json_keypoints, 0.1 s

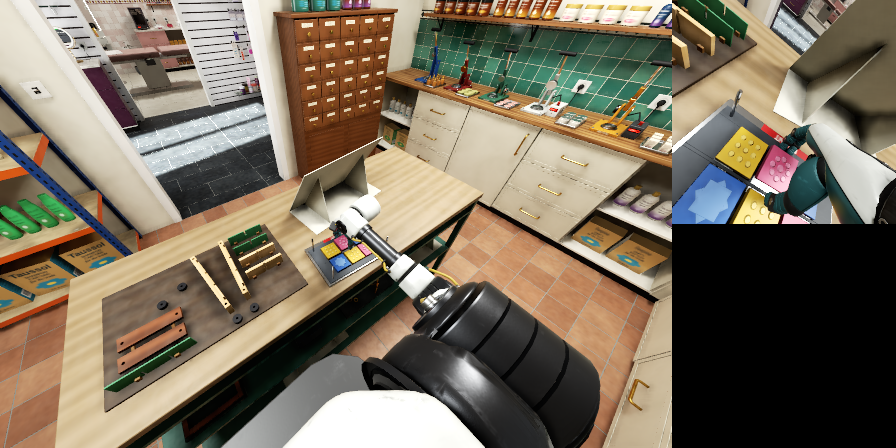R 453 -430 38, -13 2 -99, 98 -11 -14, 63, tips 15 7 125, 24 85 125, 6 86 126, -10 41 60, -22 40 54. Base. Head -40 46. Camera 55 -57 693, 53 -45 -72, -64 -77 0
{"arm": {"points": [468.7, -433.2, 157.1, 411.8, -425.7, 43.9, 493.2, -435.2, 32.6], "thumb": [15.3, 7.5, 124.5], "index": [23.7, 85.0, 125.5], "middle": [6.3, 85.6, 125.5], "ring": [-9.8, 40.9, 60.1], "little": [-21.6, 39.8, 54.2]}, "base": [0.0, 0.0, 0.000], "head": [-0.698, 0.799]}

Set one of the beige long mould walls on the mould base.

{"arm": {"points": [461.5, -432.1, 157.6, 404.8, -424.6, 44.3, 486.0, -434.1, 33.1], "thumb": [14.9, 7.9, 124.6], "index": [23.6, 84.8, 125.5], "middle": [6.3, 86.0, 125.6], "ring": [-9.8, 41.0, 62.1], "little": [-21.6, 39.8, 56.2]}}
